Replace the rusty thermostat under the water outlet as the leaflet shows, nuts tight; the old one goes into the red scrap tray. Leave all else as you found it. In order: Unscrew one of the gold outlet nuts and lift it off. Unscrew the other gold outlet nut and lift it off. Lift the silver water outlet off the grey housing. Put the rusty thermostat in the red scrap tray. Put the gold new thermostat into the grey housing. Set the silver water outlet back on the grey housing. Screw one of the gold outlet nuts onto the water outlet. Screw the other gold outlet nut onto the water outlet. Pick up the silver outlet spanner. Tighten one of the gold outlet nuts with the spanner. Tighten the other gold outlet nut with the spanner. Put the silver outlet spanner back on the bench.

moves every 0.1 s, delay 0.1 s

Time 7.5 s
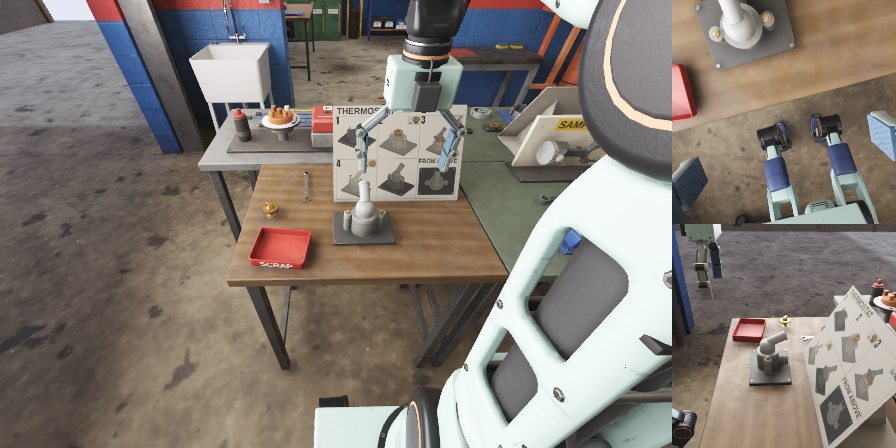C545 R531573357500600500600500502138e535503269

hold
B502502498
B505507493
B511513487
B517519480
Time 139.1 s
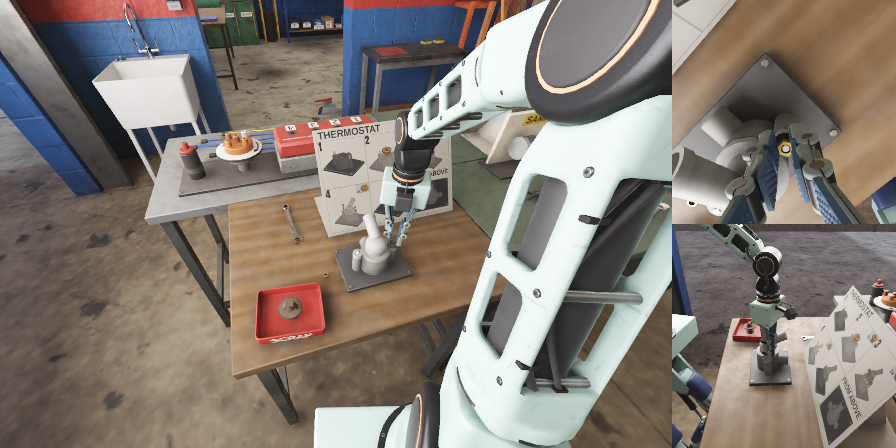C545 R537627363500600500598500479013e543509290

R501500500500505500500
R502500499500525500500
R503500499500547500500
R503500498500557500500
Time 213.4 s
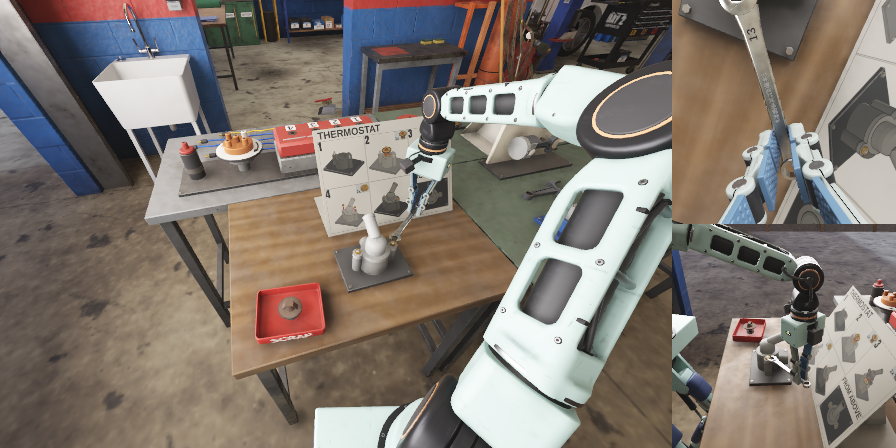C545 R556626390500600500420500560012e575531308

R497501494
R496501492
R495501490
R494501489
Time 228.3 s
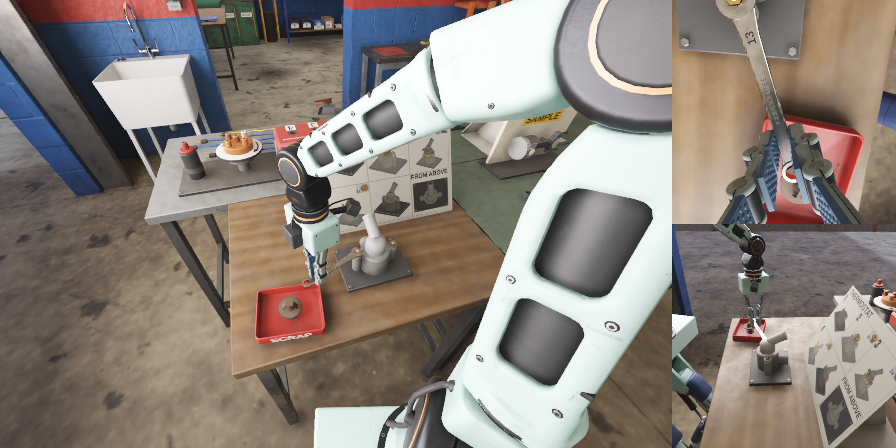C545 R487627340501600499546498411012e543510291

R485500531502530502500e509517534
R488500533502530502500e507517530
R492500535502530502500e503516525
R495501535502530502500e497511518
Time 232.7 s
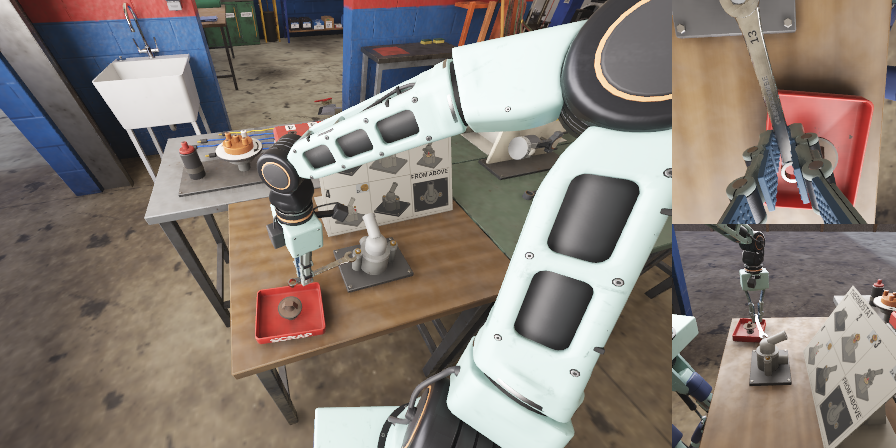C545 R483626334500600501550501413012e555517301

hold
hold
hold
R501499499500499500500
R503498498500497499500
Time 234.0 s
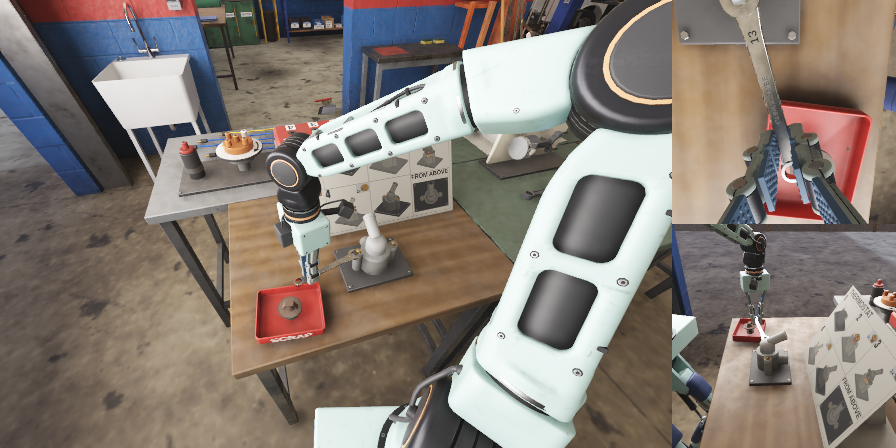C545 R487626337500600500553500415012e558518302

R504501503
R502501502
R502501501
hold
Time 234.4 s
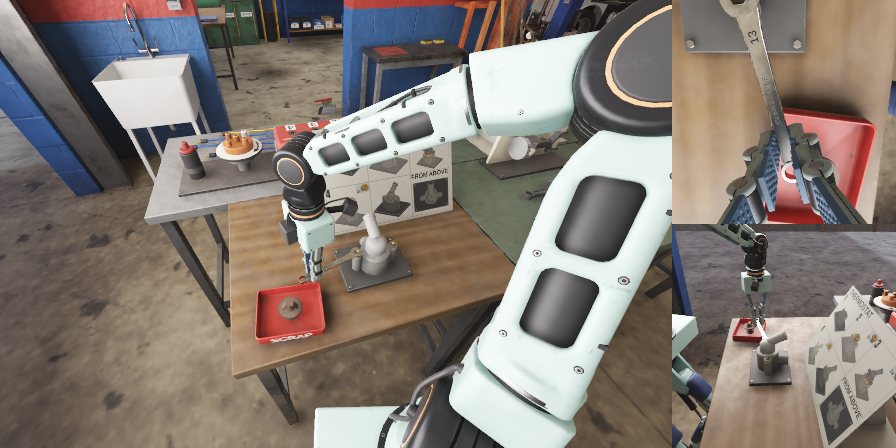C545 R488627338501600500553500415012e559519302

hold
hold
R496499506500507500500
R493499512500514500500
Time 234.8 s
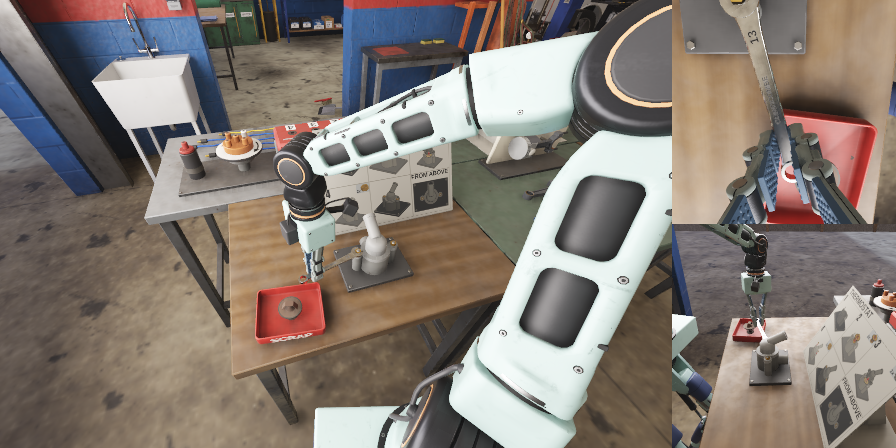C545 R487627340501600499547499412012e558519303

R492500516500518500500
R491500520502520501500
R489500526503520502500
R491500526503517501500
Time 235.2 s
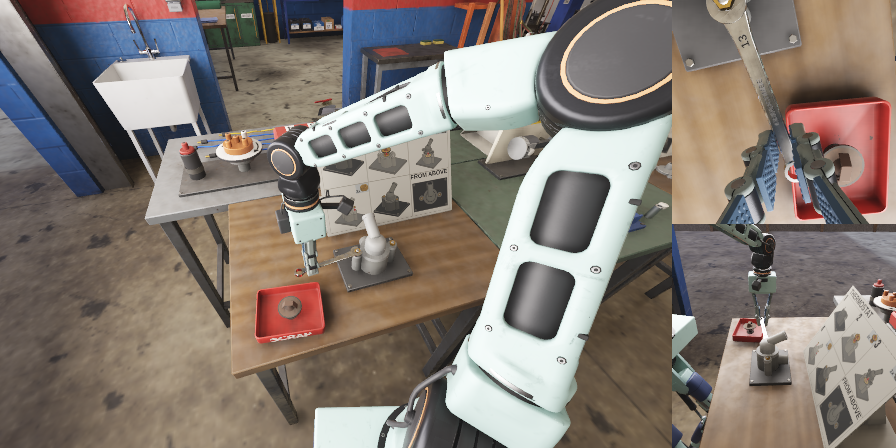C545 R485627344502600497527497404014e552520307

R493500524504515501500
R494500521504513501500
R496500517
hold
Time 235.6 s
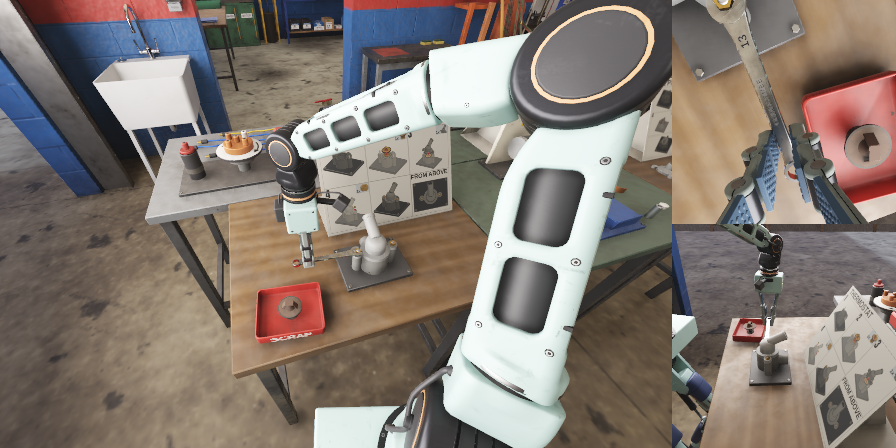C545 R484627348502600497513496401014e550520309

hold
R499499503504495502500
R501499496504488502500
R501499495502491500500
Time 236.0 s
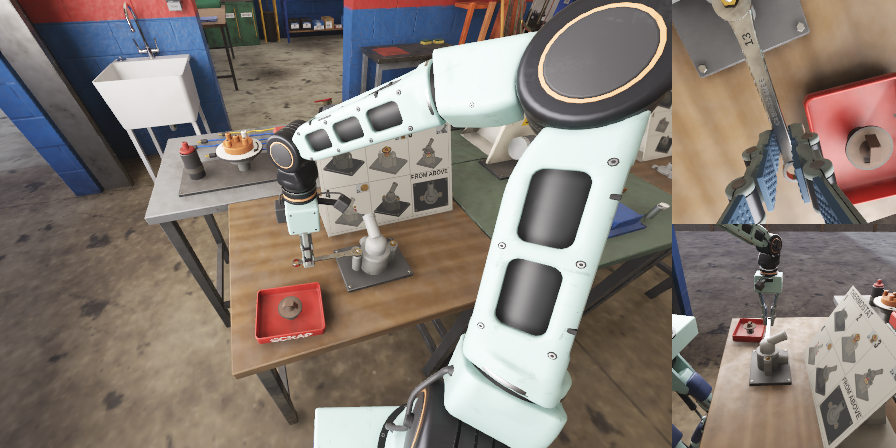C545 R484627347500600500522500403012e552519305

R500499496500497499500
R496499497
R492498495
R489496493
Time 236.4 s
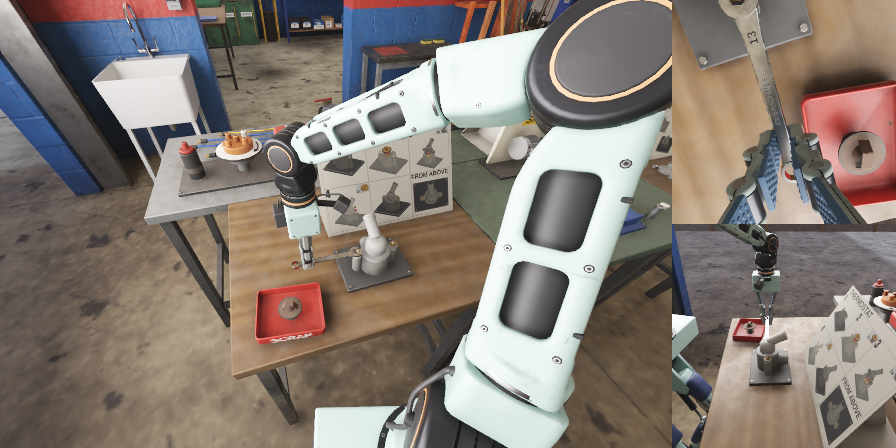C545 R482626345501600500525500403012e551519305

R487495492
R488494493
R490494494
R494496496
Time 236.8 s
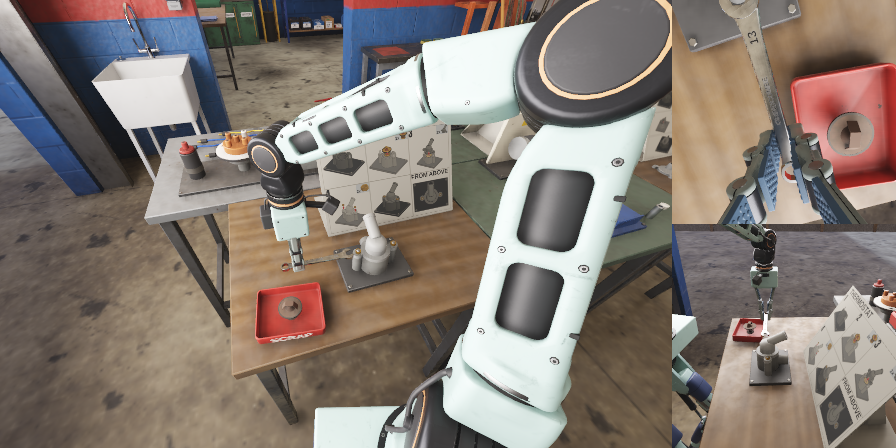C545 R478624342501600500525500403012e548518305

hold
hold
hold
hold
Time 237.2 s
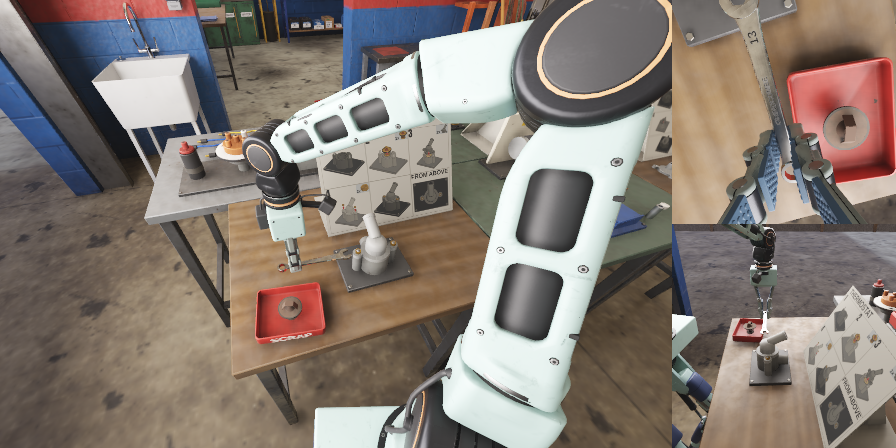C545 R477624342501600500525500403012e548518305

R501500501 B500500502
R502500502 B500499504
R503500502500501500500 B500499505
R505500502 B500500506
R505500503500502500500 B500500508
R505500504500502500500 B500500510
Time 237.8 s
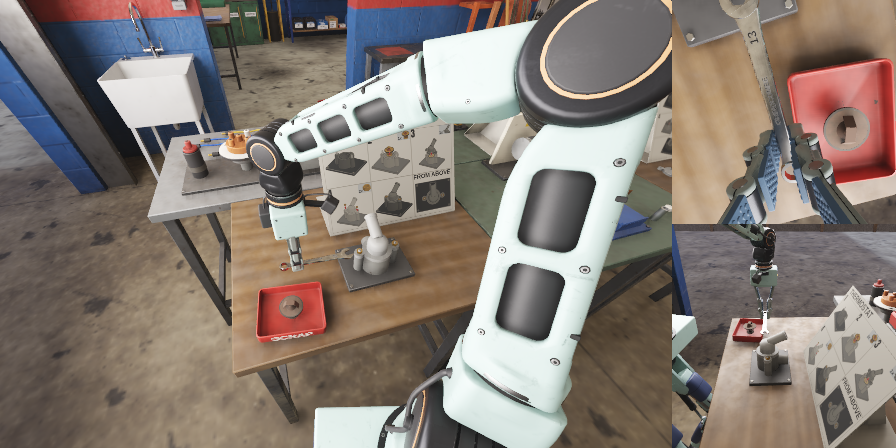C545 R479624343500600500524500403012e549518304

R507500505500502500500 B500499511
R508500505500503500500 B500499513
R509499505500503500500 B500499514
R510499505501503500500 B500500516
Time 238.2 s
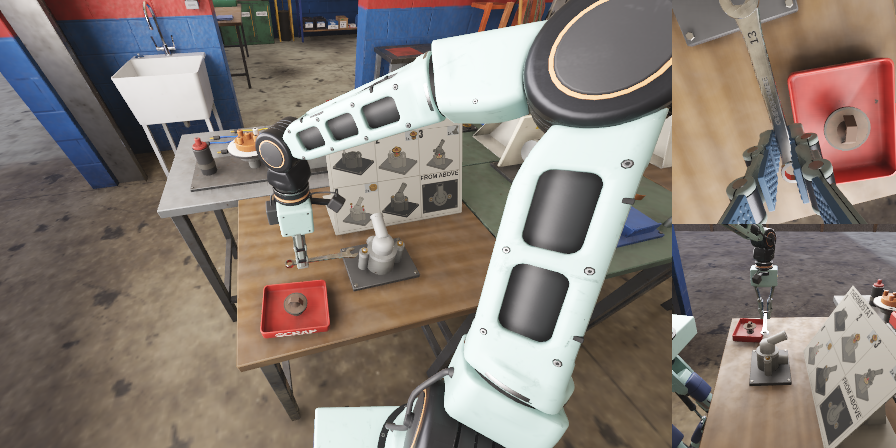C545 R482624345500600500519500402012e551517304

R511500506501503499500 B500499517
R511500506500503499500 B500499518
R512500507500504500500 B500499519
R513500506500504500500e509501499 B500499520
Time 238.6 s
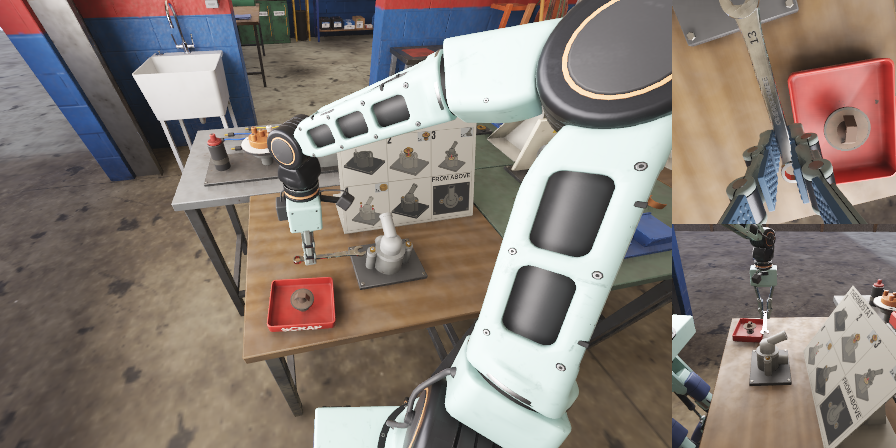C545 R487624348500600500514500401012e553517302

R513500506500504500500 B500499521
R514500506500504500500 B500499522
R515500506500505499500 B500499522
R516499506500505499500 B500499523
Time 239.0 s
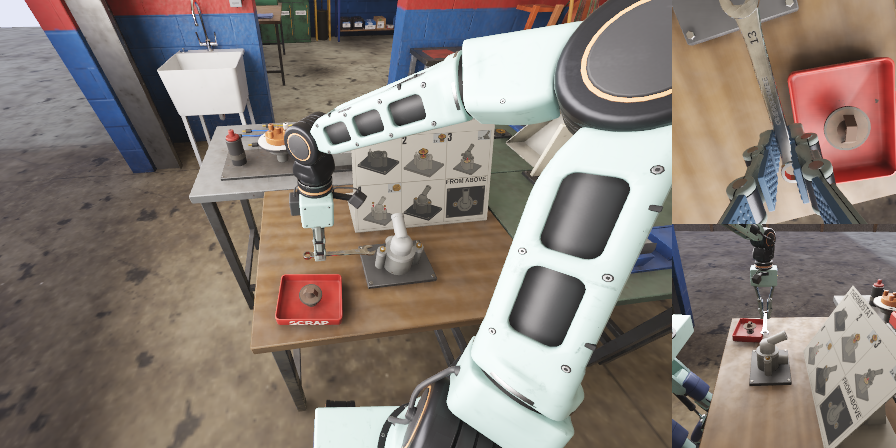C545 R493624350500600500508500400012e556517301

R516499507500505500500 B500499524
R516500506500504500500 B500499524
R516500506500504500500 B500499524
R516500505500505499500 B500499524
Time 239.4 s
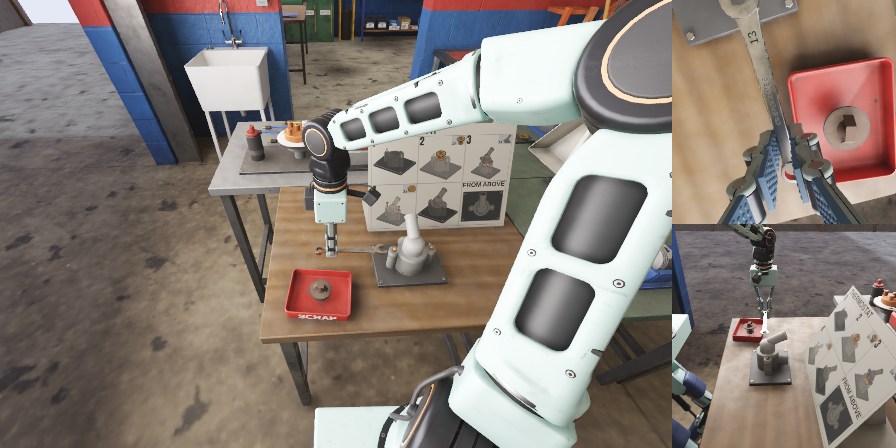C545 R500624353500600500502500400012e558517299

R516500505500505499500 B500499524
R516500505500505500500 B500499524
R516500505500505500500 B500498524
R516500504500505500500 B500498524
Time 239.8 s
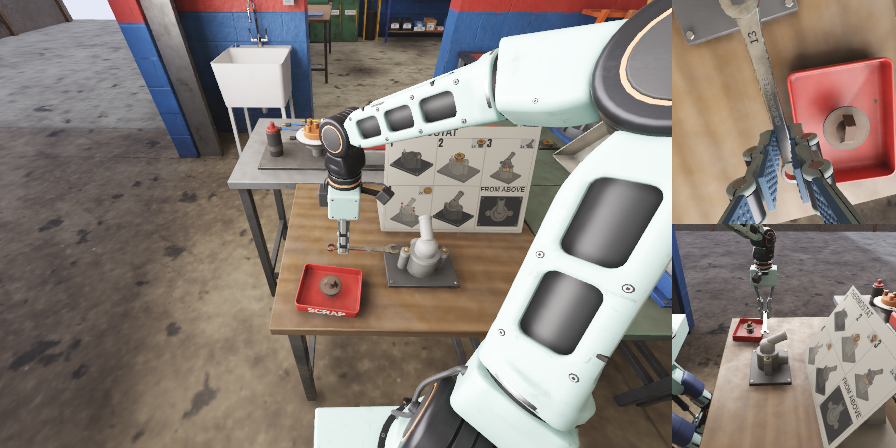C545 R507624355500600500494500400012e561517297

R516499504500505500500 B500499523
R515499503500504500500 B500499522
R515500503500504499500 B500499521
R514500503500504499500 B500499521
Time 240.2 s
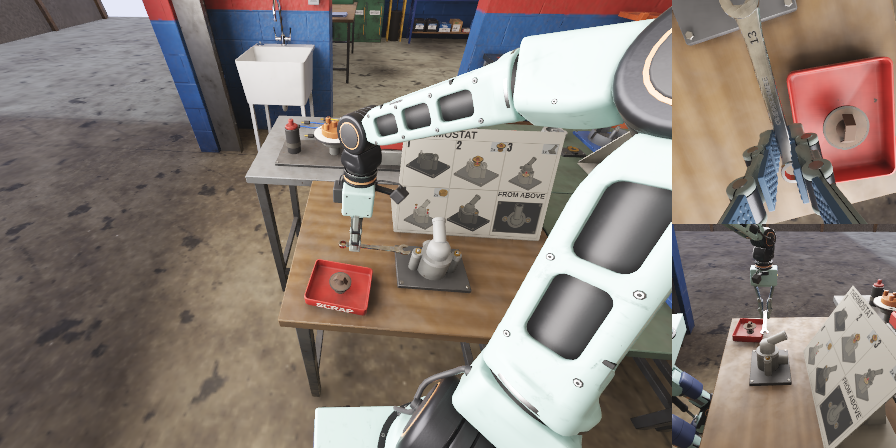C545 R514624357500600500487500401012e563516295

R513500503500504500500 B500499520
R513500502500504500500 B500499519
R513500502500503500500 B500499518
R512499501500503500500 B500499516
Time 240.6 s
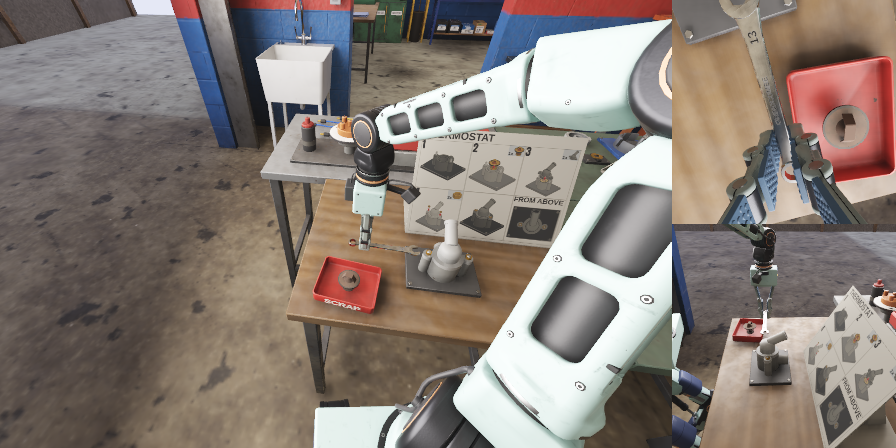C545 R519624358500600500481500402012e565516293

R511499501500503499500 B500500515
R510500501500503499500 B500500514
R508500501 B500499513
R507500501500502500500 B500499511
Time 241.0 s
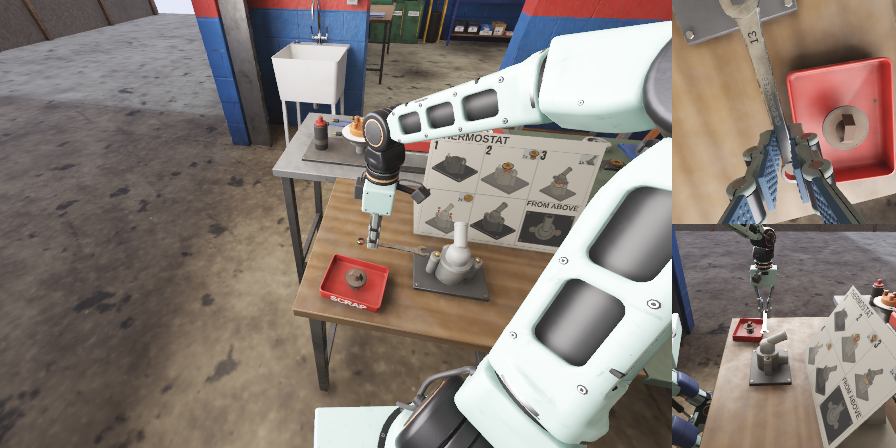C545 R524624359501600500477500403012e566516292

R507500500500502500500 B500500509
R505500500500502500500 B500500507
R504500500 B500500506
R503500500500501500500 B500499505
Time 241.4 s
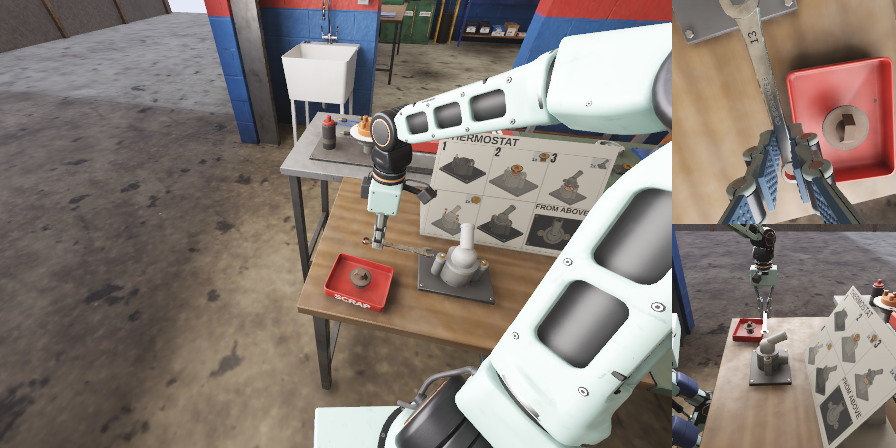C545 R527624359500600500474500403012e566516291

R502500500
hold
hold
hold
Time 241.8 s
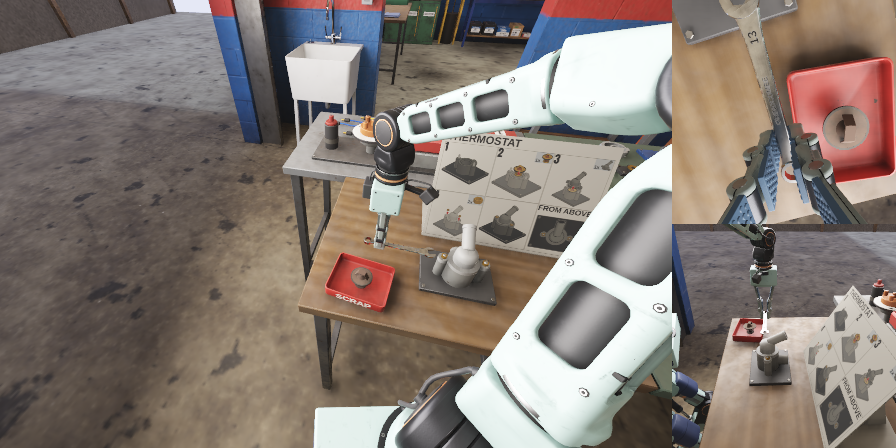C545 R527624359500600500474500404012e566515290

R499502508500487500500
R499505516500473500500
R499508525500459500500
R498509530500449500500
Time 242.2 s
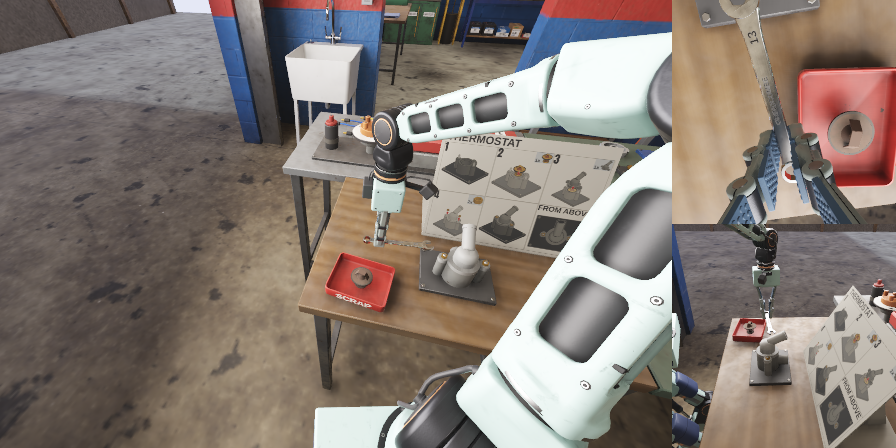C545 R527625364500600500501500400012e572522298

R497509532500445500500
R497508532500444500500
R498507530501445500500
R499508529501445500500
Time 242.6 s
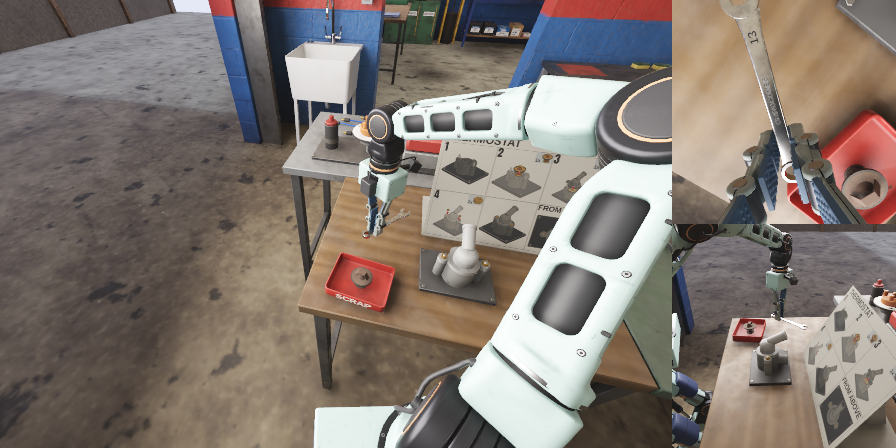C545 R526629377500600499575500433012e579537312

R499507529500444500500
R499507529500444500500
R500506528501444500500
R501506528501443500500
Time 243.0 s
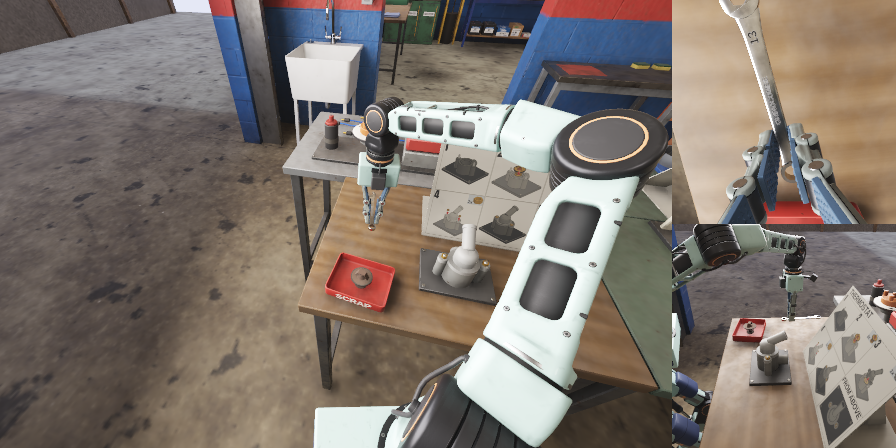C545 R526632390499600499599501512012e580551323

R502506527501444499500
R502506527501444499500
R504505527501445500500
R507505527501444500500
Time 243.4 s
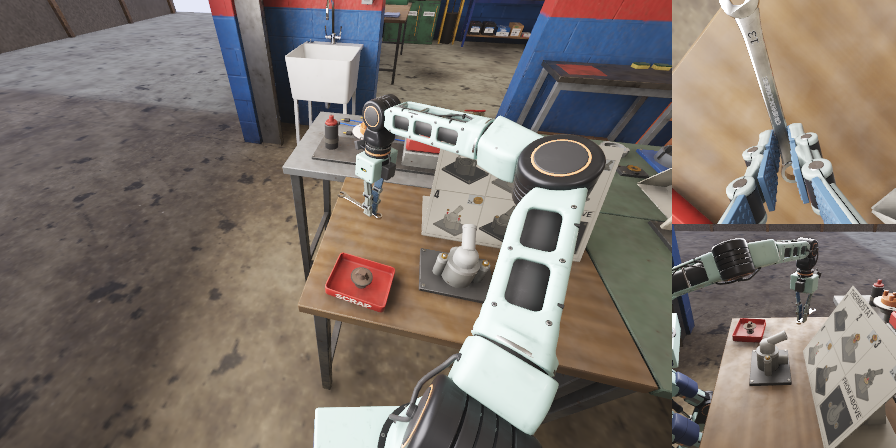C545 R527635404500600499547501588012e576562331

R511505526501444500500
R514505526501444500500
R517505525501444500500
R520505525501443500500
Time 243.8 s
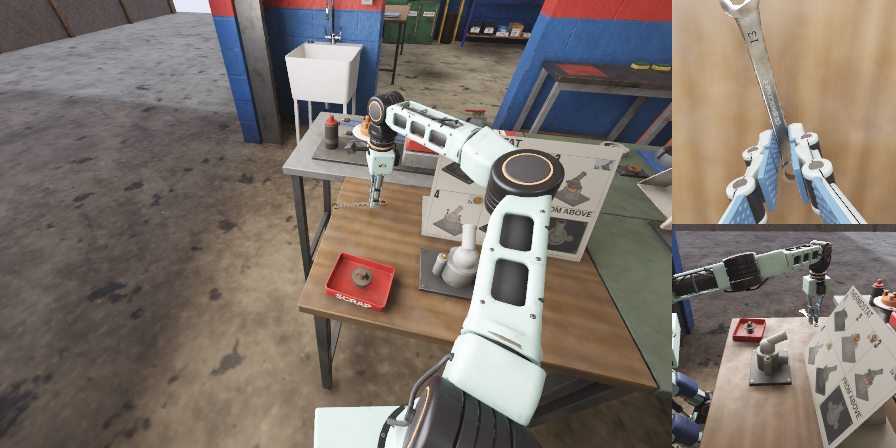C545 R532637413499600499476501597012e571570336

R526505523501446499500
R530505523501448499500
R528509518501452500500
R522514512501459500500e497508504
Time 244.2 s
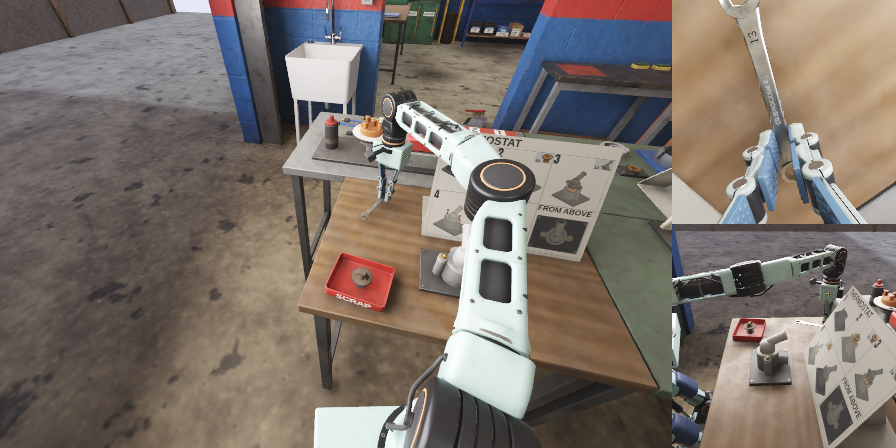C545 R544640423500600499413500550012e567576339

R513513507501474499500
R504508502500490499500
R500505500500498500500
R500505500
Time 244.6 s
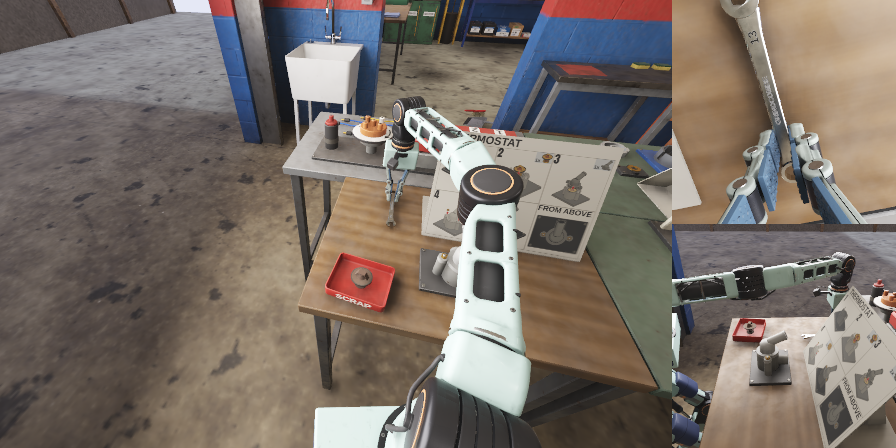C545 R548645426500600500402500520012e567578340

R500503500
hold
hold
hold
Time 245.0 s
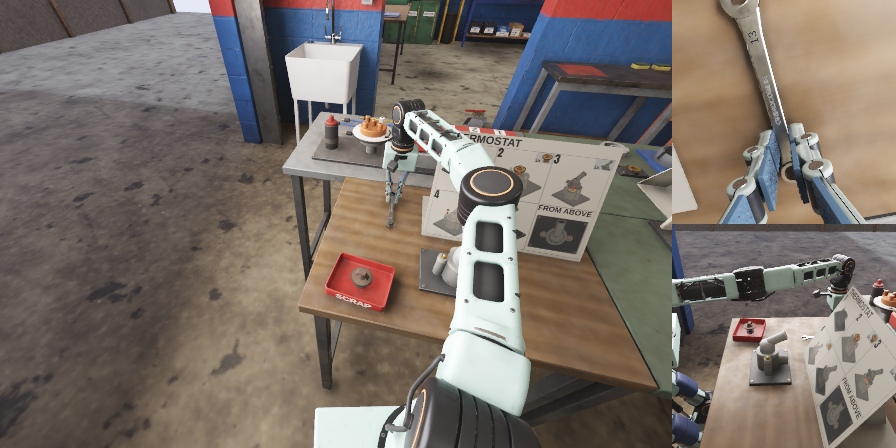C545 R548646426500600500402500520012e567578340

hold
hold
R499499500
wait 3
R500500500500500500518
hold
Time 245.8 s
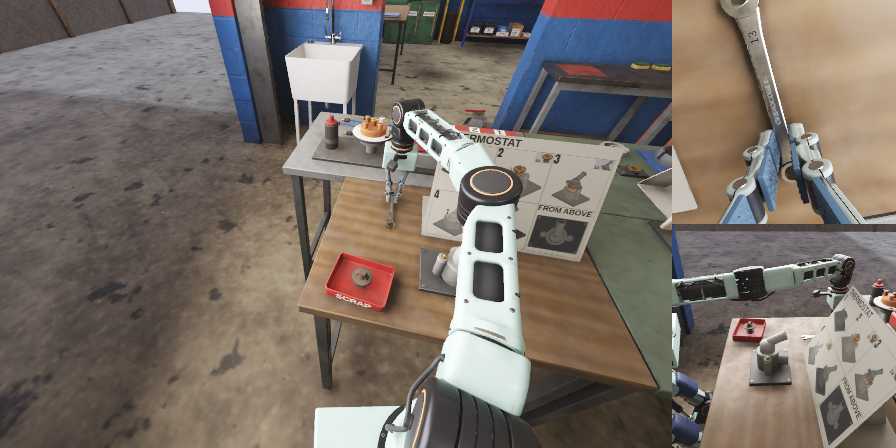C545 R548646426500600500402500520017e567578340

hold
hold
hold
hold
R500498500
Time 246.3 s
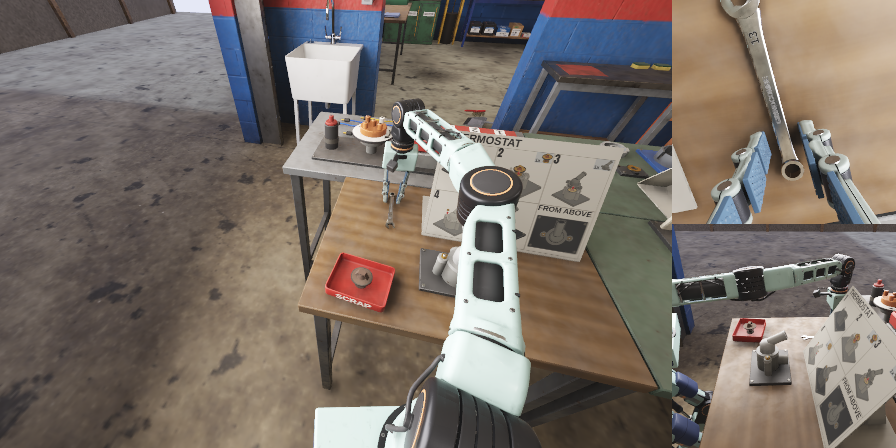C545 R548646426500600500402500520030e567578340

R500492500
R500481496500500500520
R499466487
R499454478
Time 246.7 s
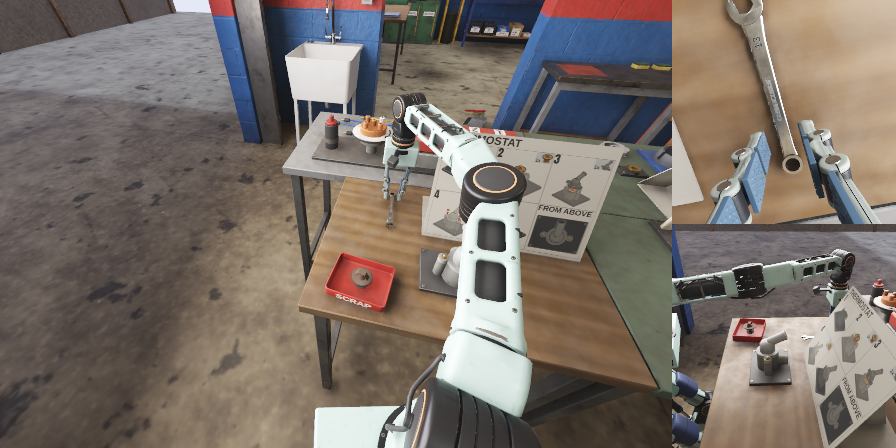C545 R548638423500600500402500520039e569573338

R498448471
R498453472
R498465478
R499480487
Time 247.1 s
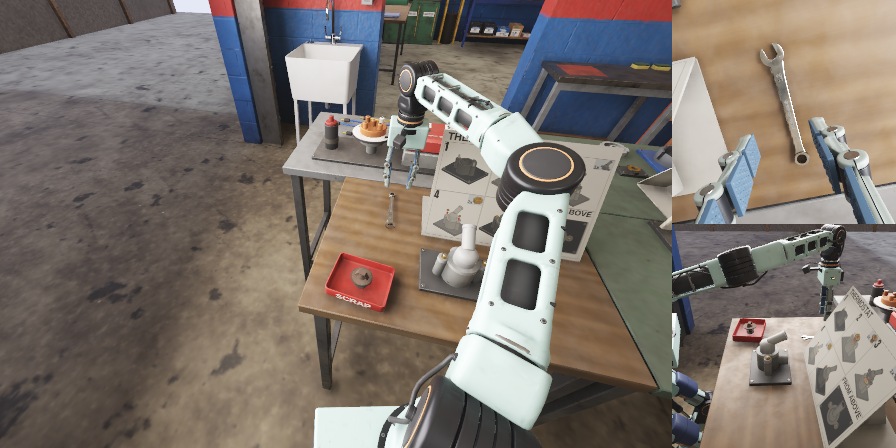C545 R547617412500600501402500520050e577561330

R499491494
hold
hold
hold
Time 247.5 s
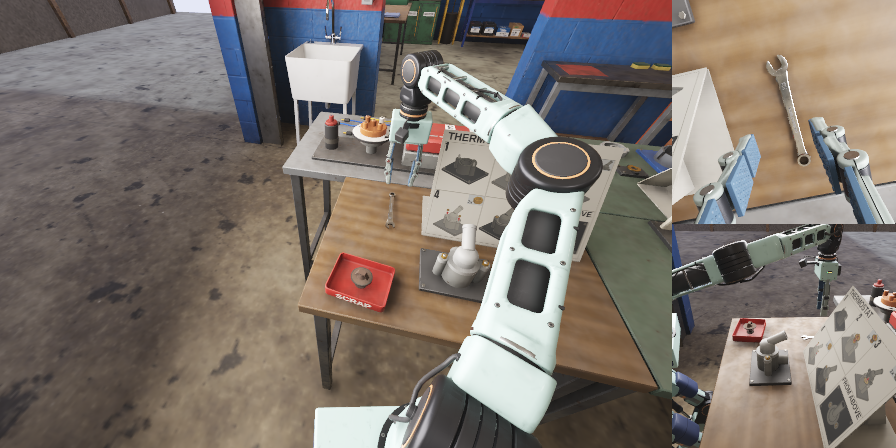C545 R547616411500600500402500520050e577560329

hold
hold
hold
hold
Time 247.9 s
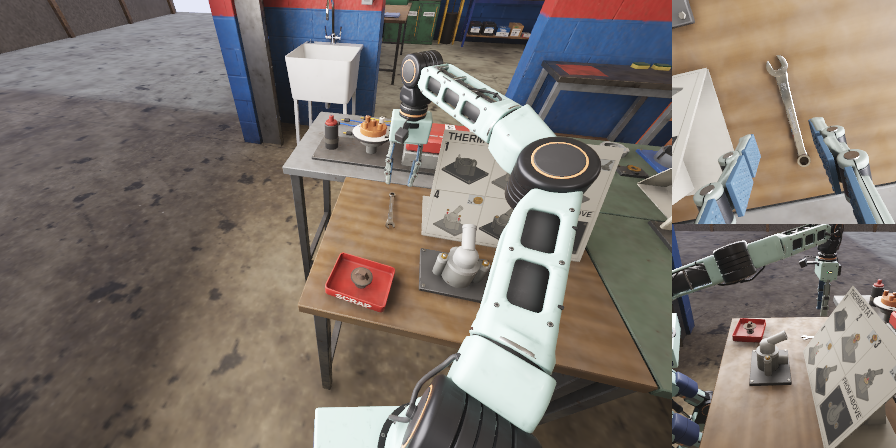C545 R547616411500600500402500520050e577560329

hold
hold
hold
hold
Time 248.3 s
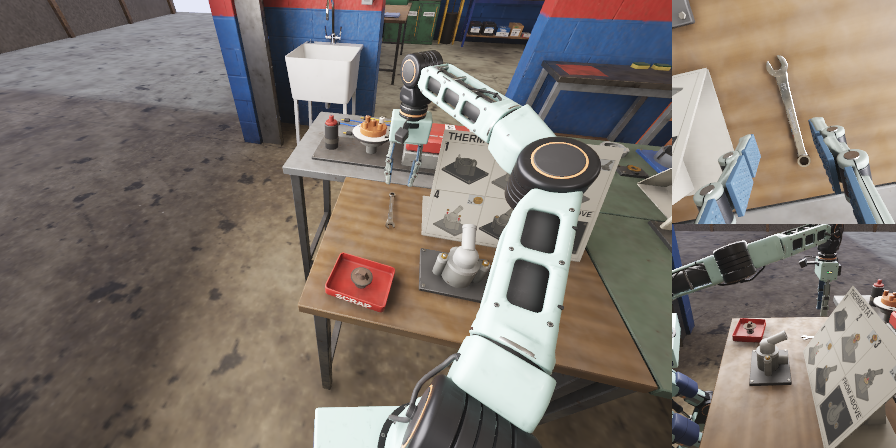C545 R547616411500600500402500520050e577560329

done
